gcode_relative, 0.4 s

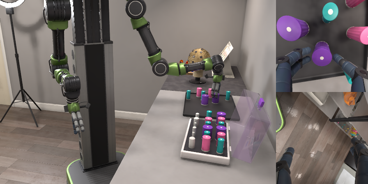R 335 -219 32, 49 0 -87, 87 0 49, 126, tips 0 -75 146, 12 74 147, -12 74 147. L 277 711 64, 0 0 -100, -57 82 0, 50, tips 0 34 145, 12 -33 147, -12 -33 146. Base. Camera 1506 -439 636, -85 40 -33, 43 90 0

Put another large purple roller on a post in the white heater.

T2 G91 G1 X-0.2 Y0.4 Z-0.8 A0.0 B0.2 C-0.1 S40.3
T2 M100 (thumb) 0.0 -3.7 0.1
T2 M100 (index) 0.0 4.7 0.1
T2 M100 (middle) 0.0 5.1 0.1
